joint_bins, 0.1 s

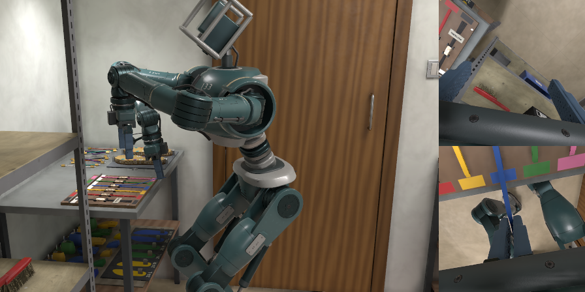R joints 103 29 -119 133 -88 60 -57, 253 -75 61, -16 8 -98, -42 -91 -1, 6. L joints 101 44 -84 113 -77 100 -110, 401 162 231, 0 0 -100, 0 100 0, 110. Torso joints 267. Base. Camera 582 1465 582, -33 -91 -26, -94 34 0

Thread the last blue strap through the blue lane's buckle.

126 125 128 130 124 127 135 11 128 128 128 128 128 128 128 255 128 128 128 128
